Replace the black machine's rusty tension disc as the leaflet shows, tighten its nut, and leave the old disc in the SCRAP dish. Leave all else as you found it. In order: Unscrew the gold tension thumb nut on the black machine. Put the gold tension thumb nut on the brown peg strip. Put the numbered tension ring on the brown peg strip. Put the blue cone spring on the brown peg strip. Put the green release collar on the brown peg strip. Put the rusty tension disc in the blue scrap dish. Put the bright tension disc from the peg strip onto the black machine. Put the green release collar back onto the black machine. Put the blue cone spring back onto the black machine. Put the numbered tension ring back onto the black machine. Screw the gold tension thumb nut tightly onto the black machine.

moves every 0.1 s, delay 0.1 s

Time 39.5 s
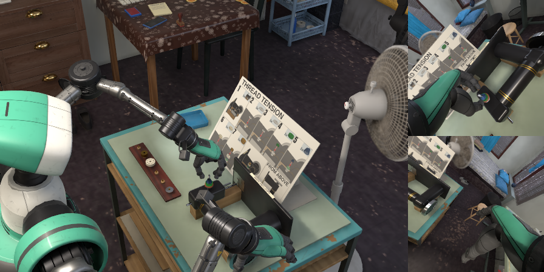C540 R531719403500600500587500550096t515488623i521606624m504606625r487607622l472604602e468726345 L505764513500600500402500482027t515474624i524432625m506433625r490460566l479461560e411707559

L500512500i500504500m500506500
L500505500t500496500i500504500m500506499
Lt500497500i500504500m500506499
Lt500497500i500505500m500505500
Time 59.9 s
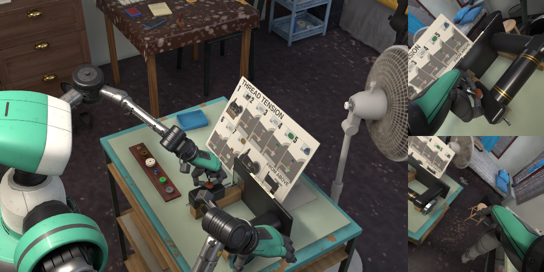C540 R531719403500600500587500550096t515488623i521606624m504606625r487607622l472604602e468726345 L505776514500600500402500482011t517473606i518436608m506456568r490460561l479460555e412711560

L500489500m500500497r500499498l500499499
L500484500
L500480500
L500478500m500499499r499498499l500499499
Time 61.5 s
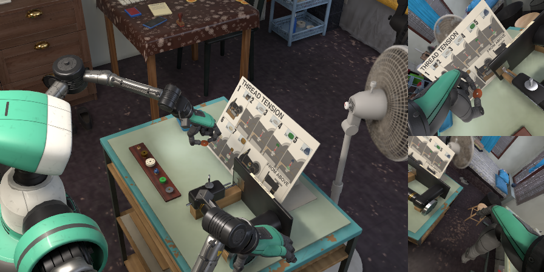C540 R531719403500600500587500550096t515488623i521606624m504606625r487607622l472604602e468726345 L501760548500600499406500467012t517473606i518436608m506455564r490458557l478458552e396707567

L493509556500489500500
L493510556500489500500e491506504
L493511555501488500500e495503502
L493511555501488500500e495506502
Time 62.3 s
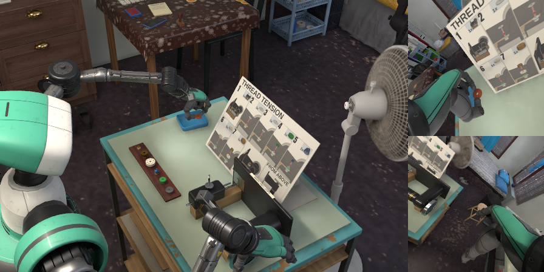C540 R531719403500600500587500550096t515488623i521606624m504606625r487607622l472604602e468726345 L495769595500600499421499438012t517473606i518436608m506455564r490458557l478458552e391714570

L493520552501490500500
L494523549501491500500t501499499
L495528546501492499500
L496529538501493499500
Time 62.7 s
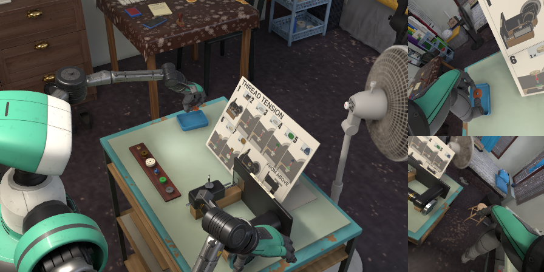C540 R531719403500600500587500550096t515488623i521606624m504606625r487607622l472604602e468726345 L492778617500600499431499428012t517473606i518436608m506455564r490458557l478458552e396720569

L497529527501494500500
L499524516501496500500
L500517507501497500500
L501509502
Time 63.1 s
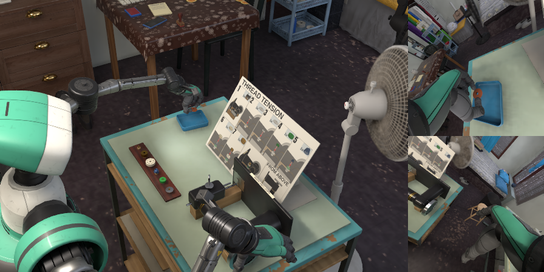C540 R531719404500600500587500550096t515488623i521606624m504606625r487607622l472604602e468726345 L491790629500600500437499422012t518473606i518436608m506455564r490458557l478458552e405727565

L500504500
hold
hold
hold
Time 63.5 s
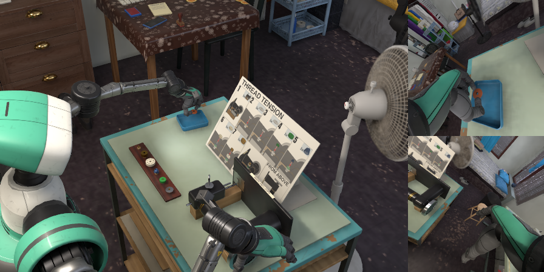C540 R531719403500600500587500550096t515488623i521606624m504606625r487607622l472604602e468726345 L491793630500600500438500421012t518473606i518436608m506455564r490458557l478458552e406729564

hold
L500505497500499499500e499498501
L501511495500497499500
L500518495500496500500
L500523496499496500500t499499500
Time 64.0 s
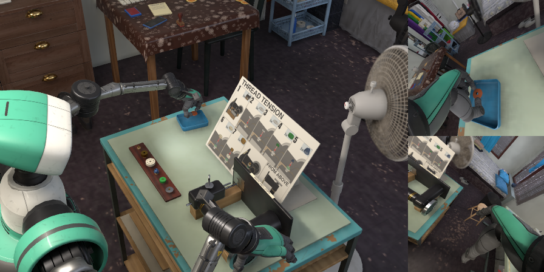C540 R531719403500600500587500550096t515488623i521606624m504606625r487607622l472604602e468726345 L491795629501600500440501420012t518473606i518436608m506455564r490458557l478458552e406728564

L500520498500496500500t500499500i500501500
L500512499500497500500t500501500i500499500
L500505500500498500500t500502500i500498500
Lt500503501i500497500
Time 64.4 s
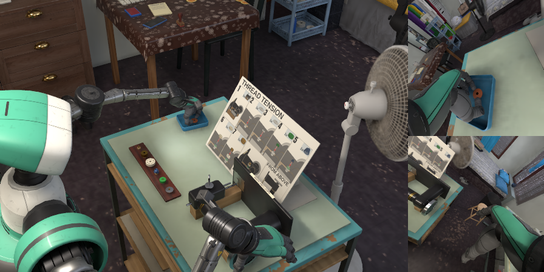C540 R531719404500600500587500550096t515488623i521606624m504606625r487607622l472604602e468726345 L491802628500600500444500417012t518473607i518436608m506455564r490458557l478458552e408732563

Lt499502500i499495500m500501504r500502502l500501502
Lm500500506r500501504l501503503
Lm500500506l501502504
Lm500500506r500500502l500500502
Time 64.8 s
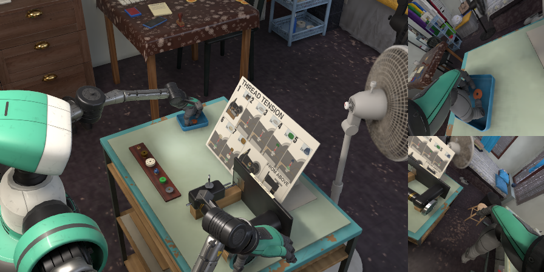C540 R531719403500600500587500550096t515488623i521606624m504606625r487607622l472604602e468726345 L491803628501600500445500417016t518475607i517431608m506456567r490459559l478460554e408733562

Lr500500502l500500502
Lm500501503r500500502l500500502
L499499500t500503500i500497500
L499494500500501500500t499503500m500500501r500500502l501500502
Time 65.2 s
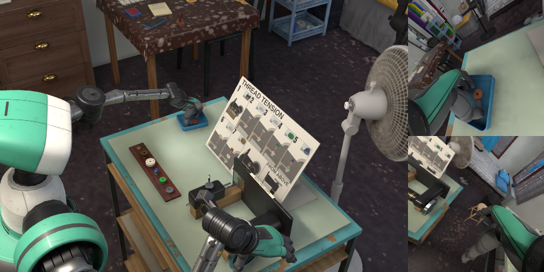C540 R531719403500600500587500550096t515488623i521606624m504606625r487607622l472604602e468726345 L491803628501600500445500417017t517475606i517431608m506456573r490459562l478461557e408733562

L500487500500502500500r500500502
L500478499500504500500r500500502l500500502
L499473497500505500500l500500501
L497476488500507500500r500501501
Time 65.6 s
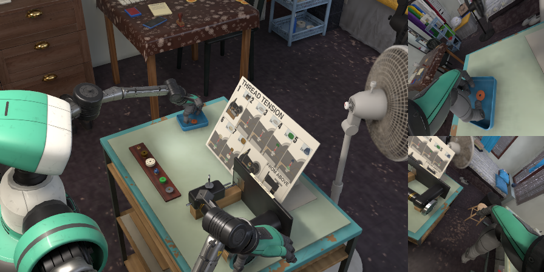C540 R531719403500600500587500550096t515488623i521606624m504606625r487607622l472604602e468726345 L491798628501600500442500418021t516478606i517428608m506456574r490459565l479461559e406730564

L495485475500509500500e471481514
L492491460500510500500e466483515
L490494450499511501500e465485512
L489494445499512500500e468490510
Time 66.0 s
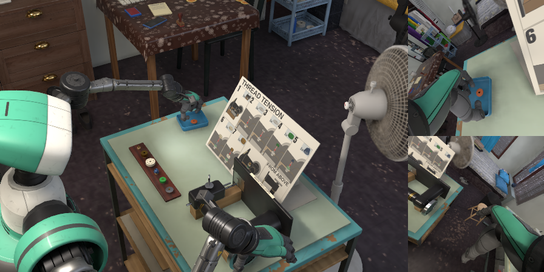C540 R531719404500600500587500550096t515488623i521606624m504606625r487607622l472604602e468726345 L489791618501600501433501426021t516478606i517428608m506456574r490460566l478461559e395723570

L489496443499513500500
L489498443499513501500
L489499443499514501500
L489499443499514500500
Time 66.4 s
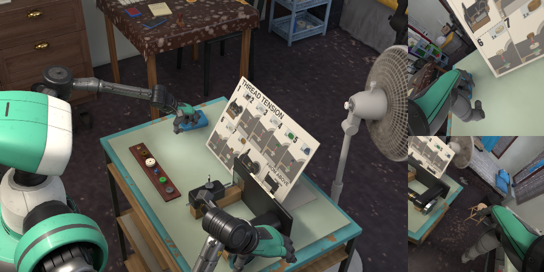C540 R531719403500600500587500550096t515488623i521606624m504606625r487607622l472604602e468726345 L485789595501600500421501439021t516478606i517428608m506456574r490460566l478461559e382720573

L489499443499514500500
L490500443499514501500e490497501
L490502443499513501500e496497500
L489503443499513501500e497499500
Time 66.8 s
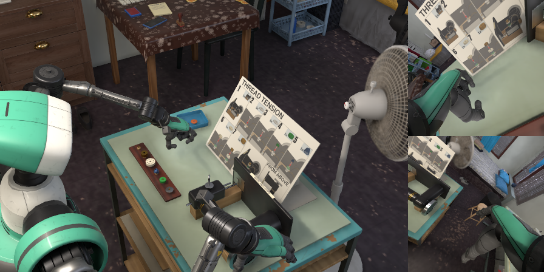C540 R531719403500600500587500550096t515488623i521606624m504606625r487607622l472604602e468726345 L480788571501600500410501456021t516478606i517428608m506456574r490460566l478461559e375719573

L489502443500512500500
L489503445500511500500
L490504448499510500500
L492506456499508501500
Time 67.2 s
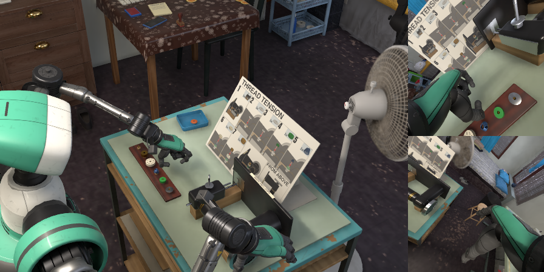C540 R531719403500600500587500550096t515488623i521606624m504606625r487607622l472604602e468726345 L476789548501600500404501472021t516478606i517428608m506456574r490460566l478461559e375720573

L494506465499506501500e511500499
L496506477500504500500e509499499
L497505487500503500500
L498503494
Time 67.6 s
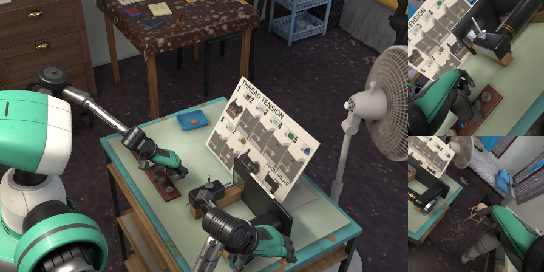C540 R531719403500600500587500550096t515488623i521606624m504606625r487607622l472604602e468726345 L473792532500600500402500481021t516478606i517428608m506456574r490460566l478461559e379720573

hold
hold
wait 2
L500504501
L500509501
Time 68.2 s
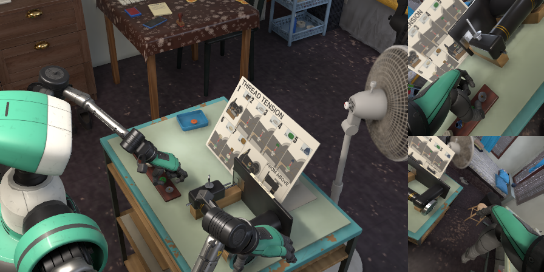C540 R531719403500600500587500550096t515488623i521606624m504606625r487607622l472604602e468726345 L473792531500600500402500482021t516478606i517428608m506456574r490460566l478461559e380720573

L500515500
L500516500
L500513500
L500508500
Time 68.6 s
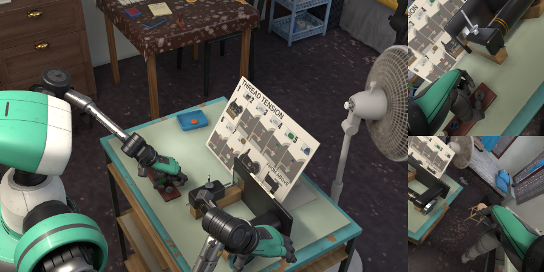C540 R531719403500600500587500550096t515488623i521606624m504606625r487607622l472604602e468726345 L473798531500600500402500482021t516478606i517428608m506456574r490460566l478461559e381723573

L500504500
hold
hold
Lt501497500i500503500
